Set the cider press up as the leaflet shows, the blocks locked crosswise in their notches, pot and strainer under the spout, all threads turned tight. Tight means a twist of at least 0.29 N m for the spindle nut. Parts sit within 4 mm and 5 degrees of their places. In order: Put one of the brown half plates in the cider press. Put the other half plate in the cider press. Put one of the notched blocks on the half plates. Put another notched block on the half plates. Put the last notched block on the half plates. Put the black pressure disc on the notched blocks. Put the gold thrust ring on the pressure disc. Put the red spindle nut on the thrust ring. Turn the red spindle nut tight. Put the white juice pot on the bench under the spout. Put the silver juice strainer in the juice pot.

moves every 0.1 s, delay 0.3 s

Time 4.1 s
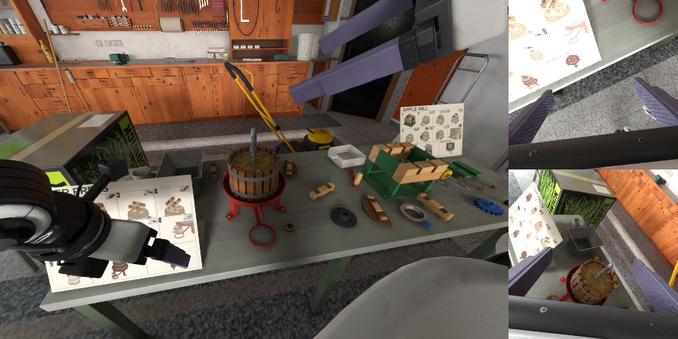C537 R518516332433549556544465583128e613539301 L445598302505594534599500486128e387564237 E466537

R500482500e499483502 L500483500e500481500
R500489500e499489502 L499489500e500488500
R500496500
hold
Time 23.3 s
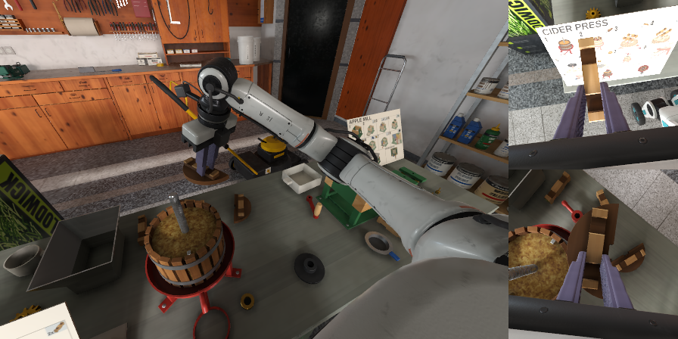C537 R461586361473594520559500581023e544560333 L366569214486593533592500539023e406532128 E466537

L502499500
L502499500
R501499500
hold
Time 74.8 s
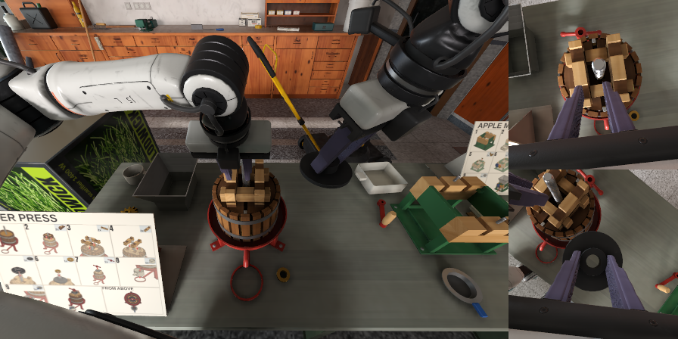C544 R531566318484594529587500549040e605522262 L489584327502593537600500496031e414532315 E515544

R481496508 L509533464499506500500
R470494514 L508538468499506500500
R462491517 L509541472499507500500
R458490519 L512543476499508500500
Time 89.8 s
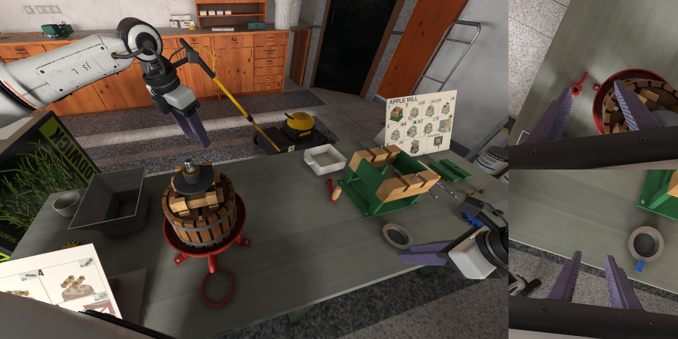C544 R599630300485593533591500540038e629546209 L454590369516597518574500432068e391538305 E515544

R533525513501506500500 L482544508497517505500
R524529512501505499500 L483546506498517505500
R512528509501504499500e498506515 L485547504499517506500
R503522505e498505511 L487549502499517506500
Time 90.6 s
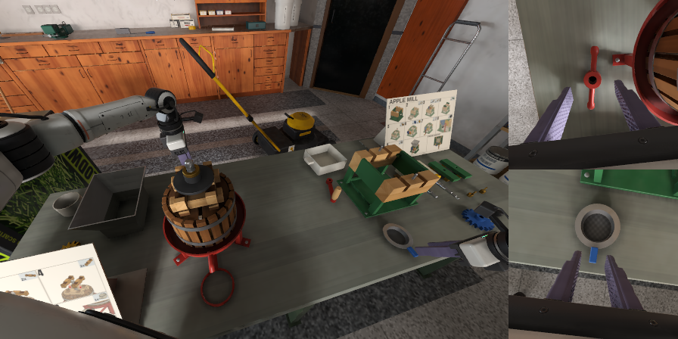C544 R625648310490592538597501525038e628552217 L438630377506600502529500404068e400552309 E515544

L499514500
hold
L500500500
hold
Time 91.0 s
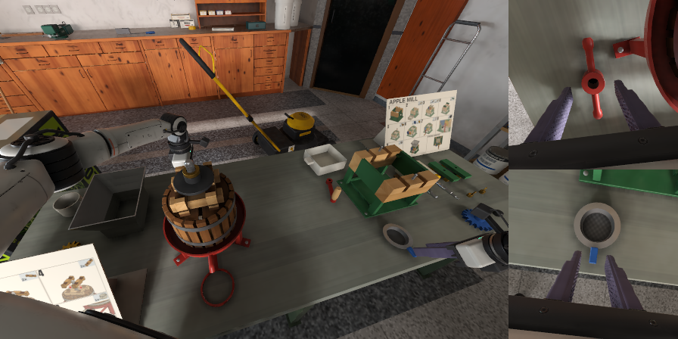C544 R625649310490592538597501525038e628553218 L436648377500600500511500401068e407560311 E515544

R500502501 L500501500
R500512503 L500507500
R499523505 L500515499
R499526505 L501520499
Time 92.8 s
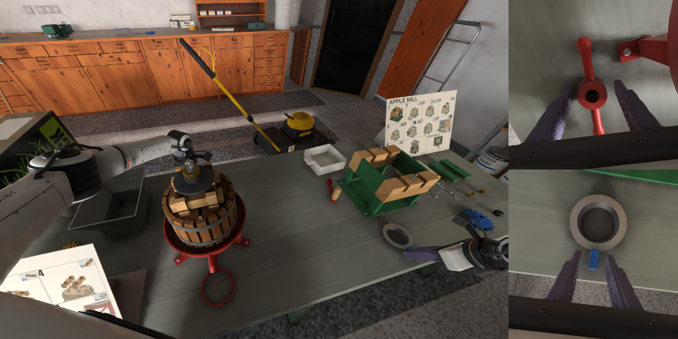C544 R624660312490592538597500524038e626558223 L436661377500600500511500401068e412566311 E515544

L500500500500500500490
R500494500 L501493501500498500490
R499484500 L502481502500496500490
R493475500 L506465506501492500500
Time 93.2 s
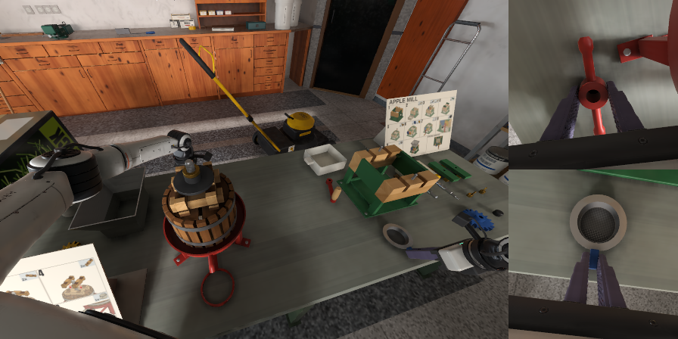C544 R624660312490592538597500524013e626558223 L436661377500600500511500401044e412566311 E515544

R483470500 L512453509500486500500
R471472499 L517449512500483500500
R462478498 L519449511500482500500
R457485498 L518450510500481500500
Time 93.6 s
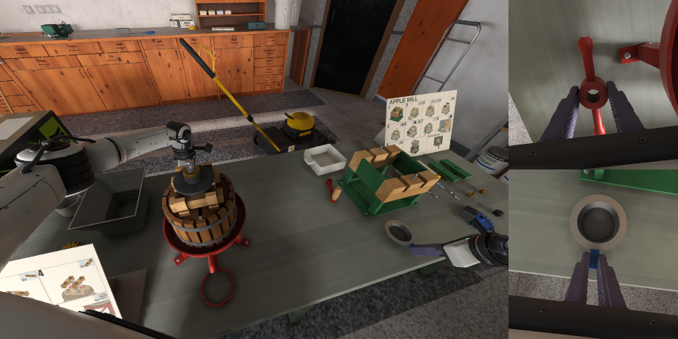C544 R622652312491592538597500524013e627555221 L438651379499600501521501402044e410562312 E515544

R455490497e500496505 L518450508500481499500
R453493497 L519451506500482499500e512475507
R452495497 L518452504500482500500
R453496496 L519452502500482500500
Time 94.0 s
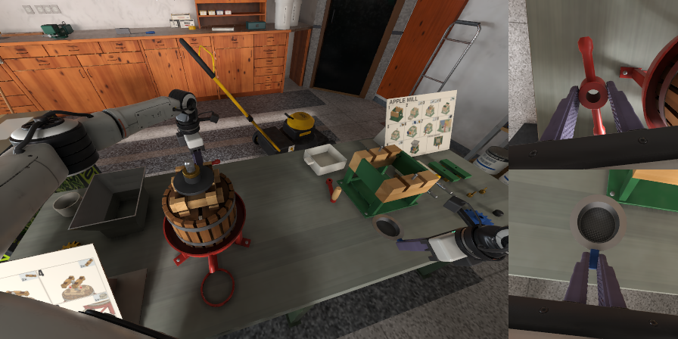C544 R605643312491592538597500524013e628552219 L446629383499600500548500412044e414553315 E515544

R455497496 L520452499500481500500
R461496497 L520452494500481500500
R472496498 L520453490500482500500
R483497499 L520454485500482500500
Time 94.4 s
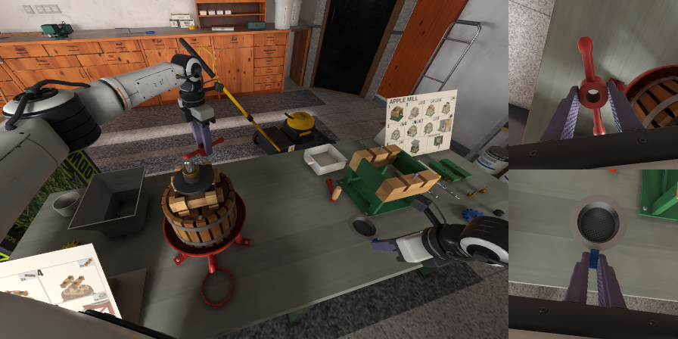C544 R587641310491592538597500524013e627552224 L453610385500600500568500427044e420542317 E515544

R493498499 L522456479500482500500
L523458473500482500500
L522461468500482500500
L522463467500482500500
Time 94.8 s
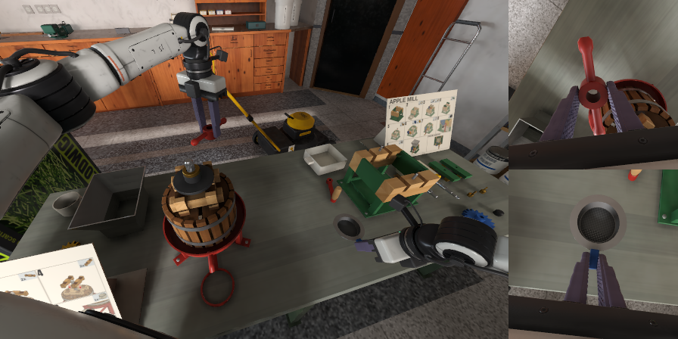C544 R573640310491592538597500524013e626554229 L463587379500600500588500452044e423533317 E515544

L522463468500483499500e500475495
L522462472499484499500e505467492
R500500500 L520463478499486500500e511466491
L516469486499490500500e513472492
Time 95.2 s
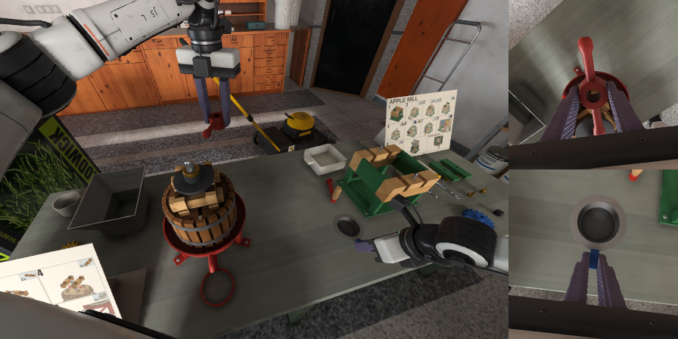C544 R573639310490592538597500524013e626554229 L473570365500600501598501478044e421525316 E515544

L511478493500493500500e510483494
L505488497
L502495500500499500500
L501498500
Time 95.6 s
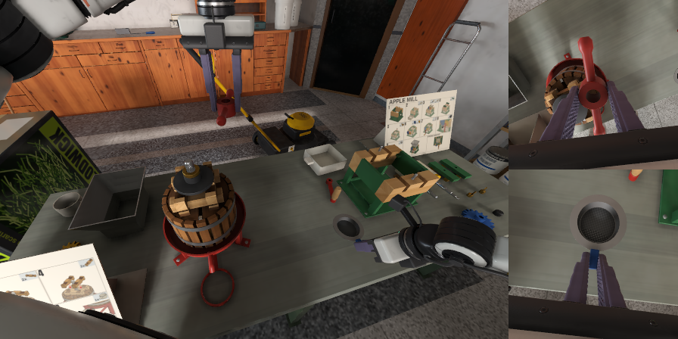C544 R573640310490592538597500524013e626554229 L481556357500600500600500497044e424512312 E515544

hold
hold
B499500498
B497500492
B495500483
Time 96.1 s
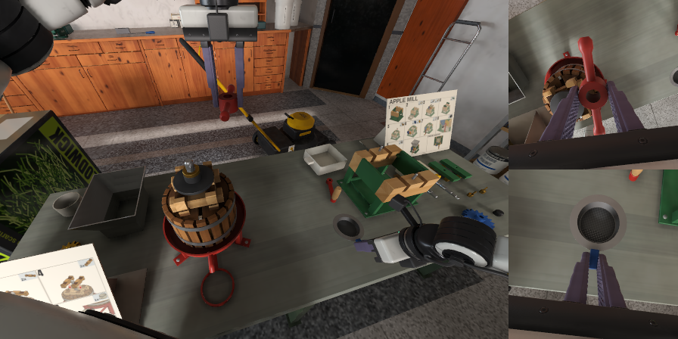C544 R573640310490592538597500524013e626554229 L482554357500600500600500499044e426510312 E515544

B492500473
L501498499 B489500464
L501498499 B487501456
R501499499 L501498499 B485501449
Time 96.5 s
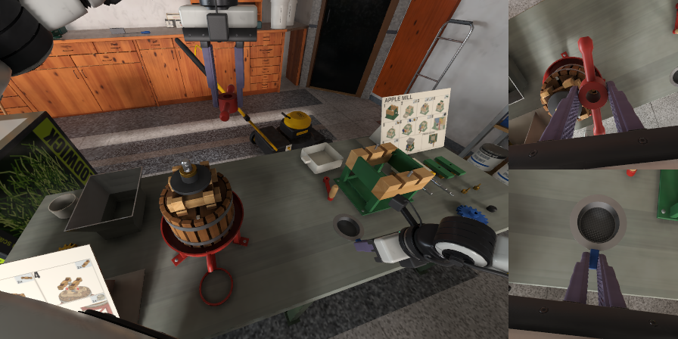C544 R573640310490592538597500524013e626554229 L482554357500600500600500499044e426510312 E515544

B483501442
R500500499 B481501436
L501498499 B479501431
R500500499 B478501427
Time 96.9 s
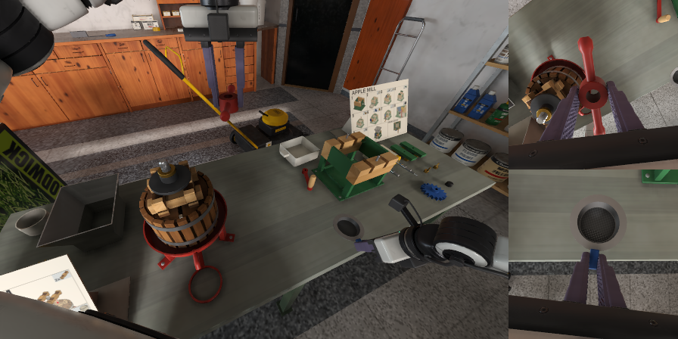C544 R574640310490592538597500524013e626554229 L482554357500600500600500499044e427510312 E515544

B478502423
B477502421
B476502421
R500499499 L500498499 B476502421
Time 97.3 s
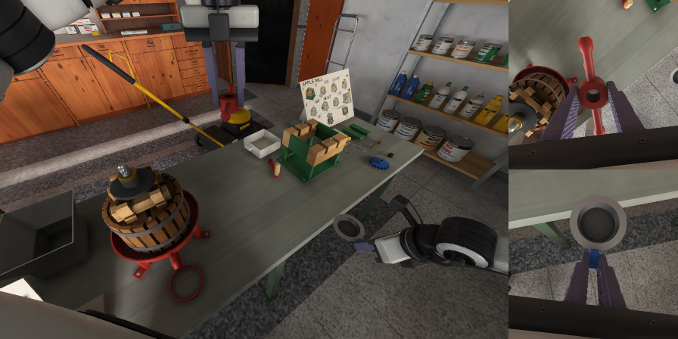C544 R574640310490592538597500524013e626554229 L482554357500600500600500499044e427510312 E515544

B477502422
B478502424
B479501428
B480501432
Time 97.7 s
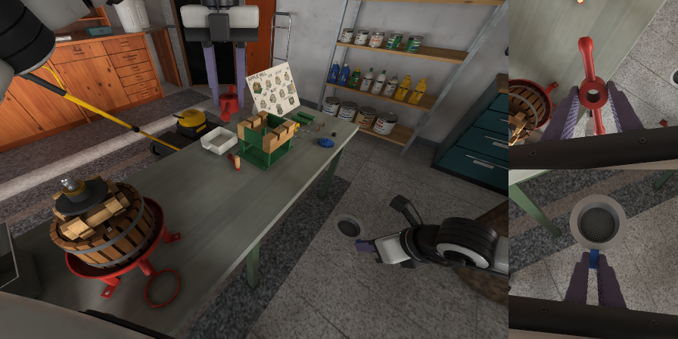C544 R574640309490592538597500524013e626554229 L482554357499600500600501499044e427510312 E515544

B482501438
B483501444
R499500501 B485501451
L499498500 B488500458
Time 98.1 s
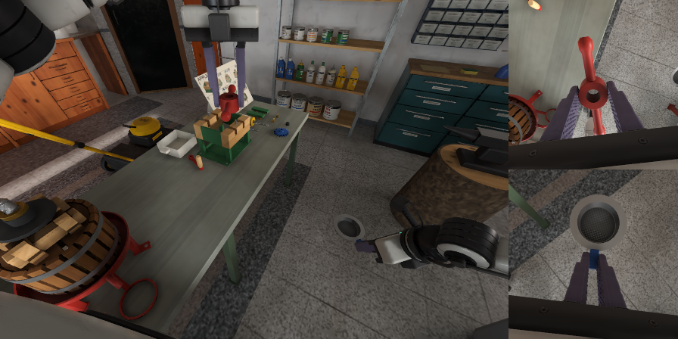C544 R574640309490592538597500524013e626554229 L482554357499600500600501499044e427510312 E515544

B490500466
L499499501 B493500475
B496500485
R499500501 L498499500 B498500494
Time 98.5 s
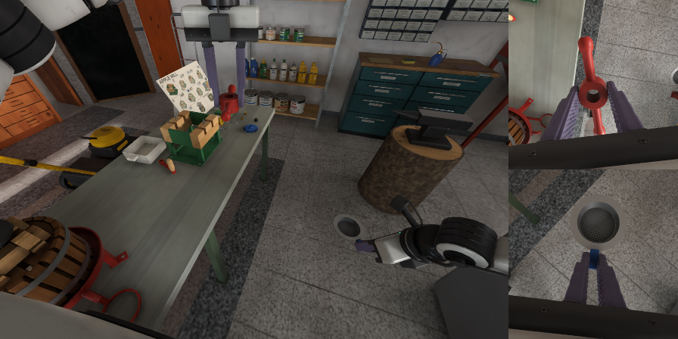C544 R574640310490592538597500524013e626554229 L482554357499600500600501499044e427510312 E515544

R499500501 B494500503
B484500511
B472500519
B461499526
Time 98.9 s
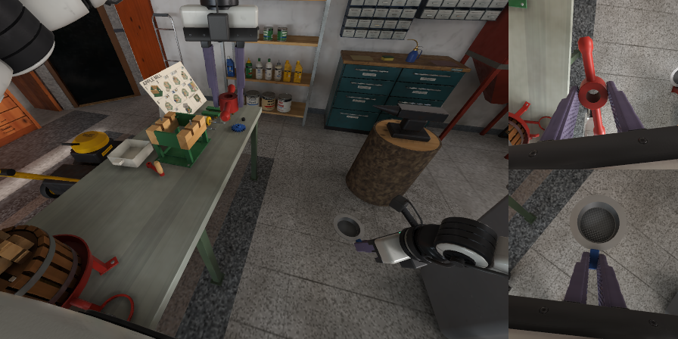C544 R573640310490592538597500524013e626554229 L482554357499600500600501499044e426510312 E515544

R499498499 L498497498 B452498532
B445498537
B440498541
B437498543
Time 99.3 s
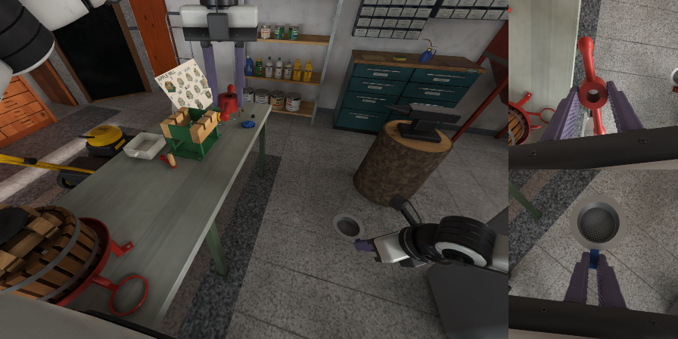C544 R573640310490592538597500524013e626554229 L482554357500600500600500499044e426510312 E515544

B437498543
R500500500 B439497542
B443497539
B450498535
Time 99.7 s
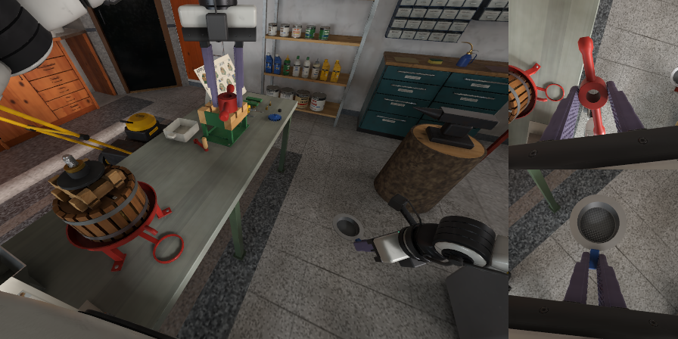C544 R573640310490592538597500524013e626554229 L481554357500600500600500499044e426510312 E515544

B458499529
B468500522
B479500514
R501501500 L502500501 B491500507
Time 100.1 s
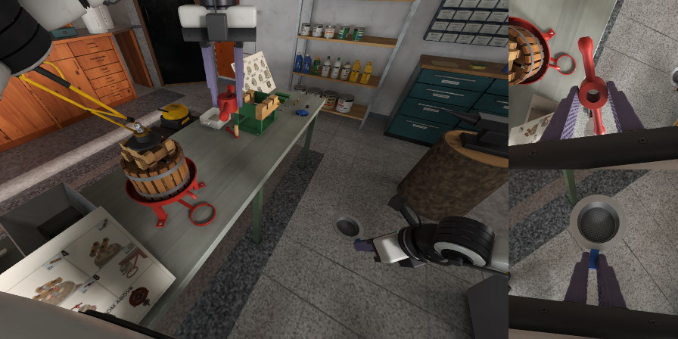C544 R573640310491592538597500524013e626554230 L482554357500600500600500499044e426510312 E515544

L502500501
hold
hold
hold
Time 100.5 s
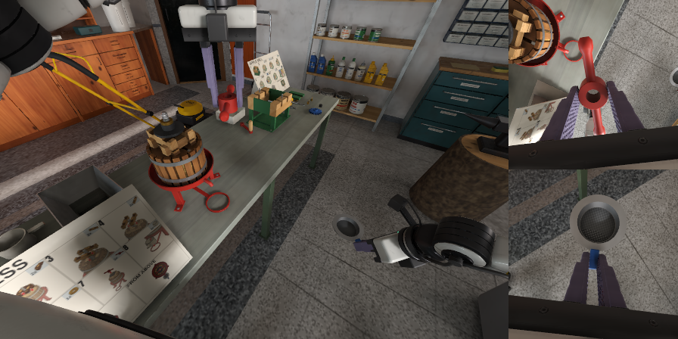C544 R573640310491592538597500524013e626555230 L482554357500600500600500499044e426510312 E515544

hold
hold
hold
B505500506
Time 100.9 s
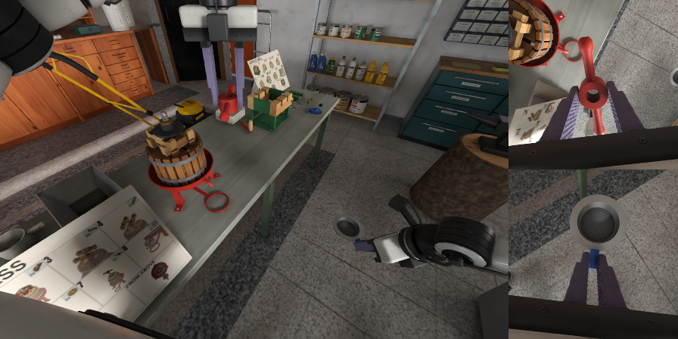C544 R573640310490592538597500524013e626554229 L482554357500600500600500499044e426510312 E515544

B515500519
B527501535
R499501502 L499501503 B538502548
L498500502 B547502558
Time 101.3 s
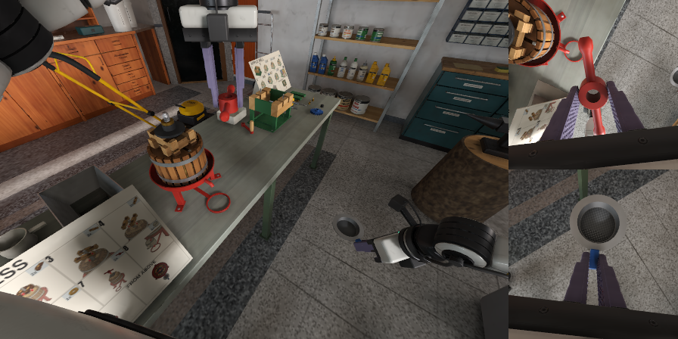C544 R573640310490592539597500524013e625555228 L482554357500600500600500499044e427510312 E515544

R499500501 B552503566
R500500501 L499499500 B554503569
B553503568
B549503563
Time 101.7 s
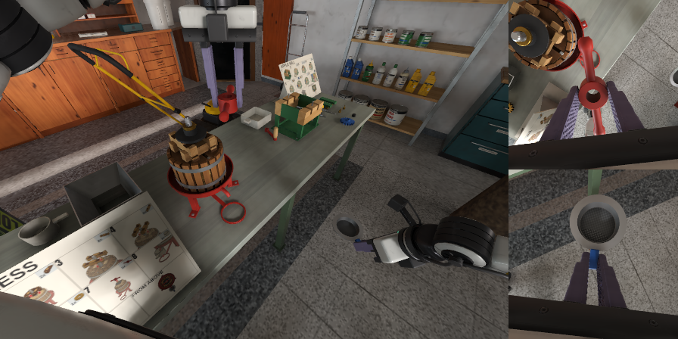C544 R573640310490592538597500524013e625554223 L481554357500600500600500499044e428510311 E515544

B542503555
B533502543
L501497498 B523501530
R501499498 B511500514
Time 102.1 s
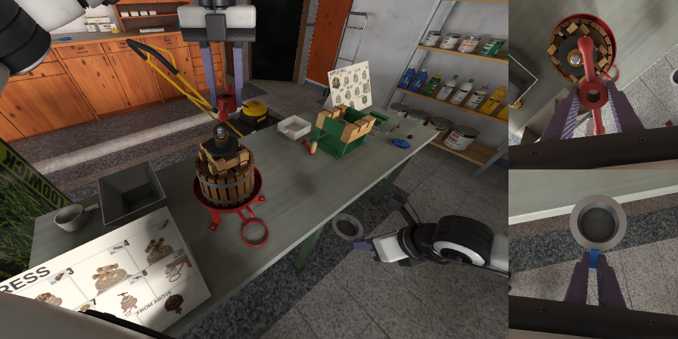C544 R573640310490592538597500524013e625554224 L481555357500600500600500499044e427510310 E515544

L502497497
R501499497
hold
hold
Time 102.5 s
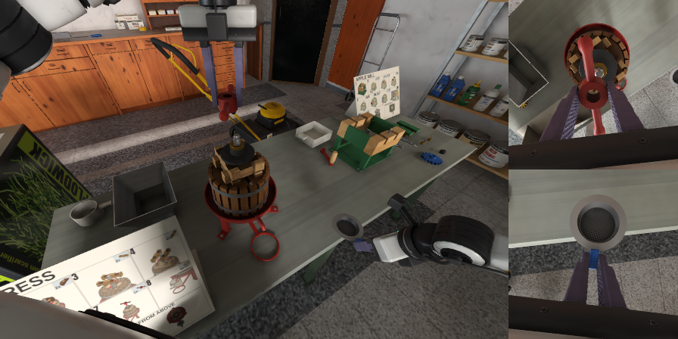C544 R573640310491592538597500524013e625554229 L482555357500600500600500499044e426510311 E515544

hold
hold
R500499500
hold
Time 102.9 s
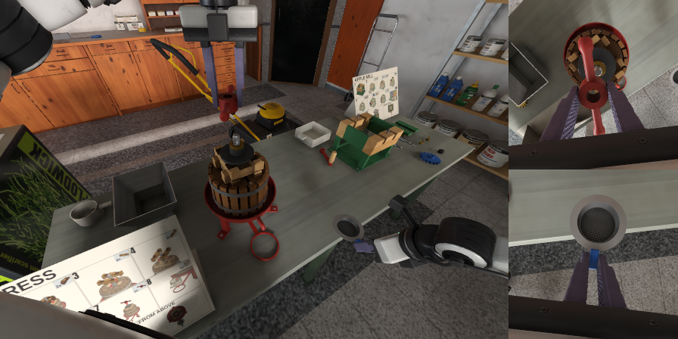C544 R573640310490592538597500524013e626554229 L482554357500600500600500499044e426510312 E515544

hold
L502508501
L504518502
L505527503
L506529503
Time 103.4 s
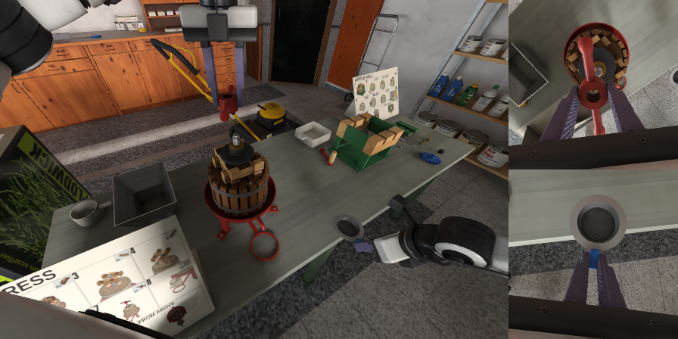C544 R573640310490592538597500524013e626554229 L482555357500600500600500499044e426510312 E515544

L505525502
L502518501
L501509500
hold
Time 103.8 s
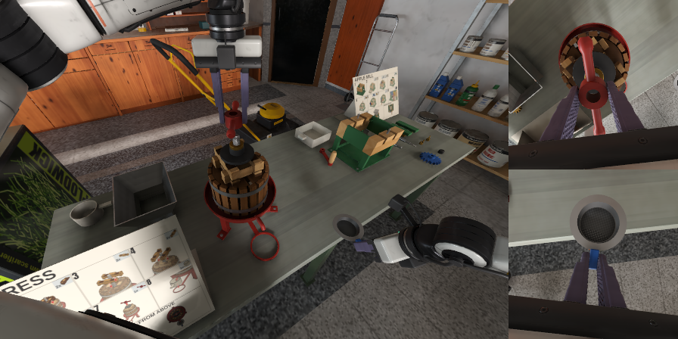C544 R573640310490592538597500524013e626554229 L484567358499600500600501499044e426515314 E515544

hold
hold
hold
L499501500
L499505500
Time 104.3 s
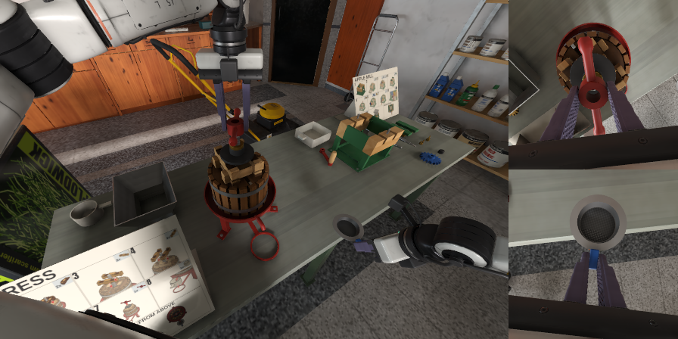C544 R573640310490592538597500524013e626554229 L485571358500600500600500499044e425518315 E515544

L499507500
L500506499
L500506499
L500506499
L500504500
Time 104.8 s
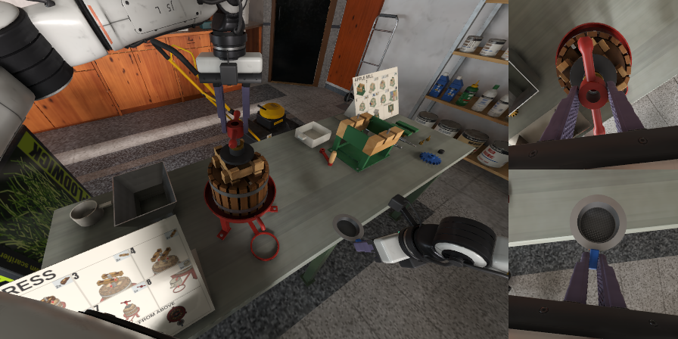C544 R573640310490592538597500524013e626554229 L484573358500600500600500499044e425519315 E515544

L500503500500502500500
L500501500500513500500
L500501500500525500500
L500501500500537500500
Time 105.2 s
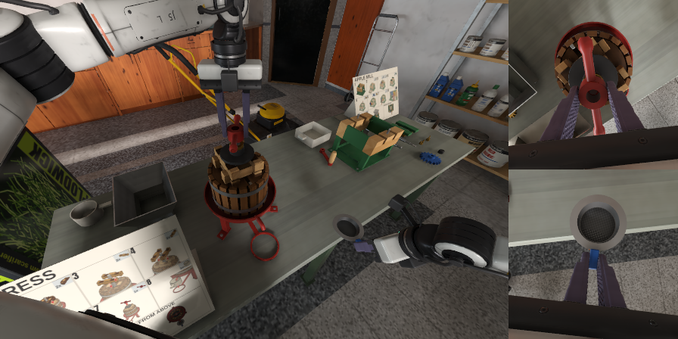C544 R573640310490592538597500524013e626554229 L484576358500600500600500499044e424520315 E515544

L500501500500546500500
L500501500500549500500
L500501500500549500500
L500501500500550500500
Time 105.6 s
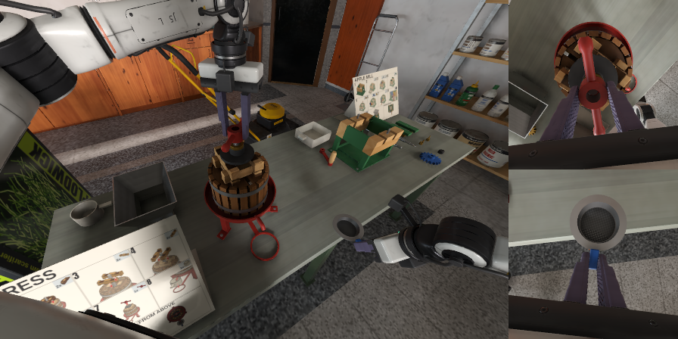C544 R573640310490592538597500524013e626554229 L485576358500600500593500463044e424521316 E515544

L500501500500550500500
L500501500500549500500
L500501500499544500500e501500500
L500501500499527500500
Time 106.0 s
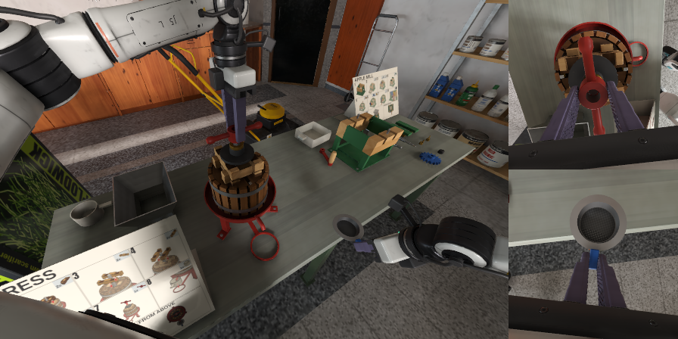C544 R573640310490592538597500524013e626554229 L485576358500600500542500409044e424523316 E515544

hold
hold
hold
L500499500500500500500
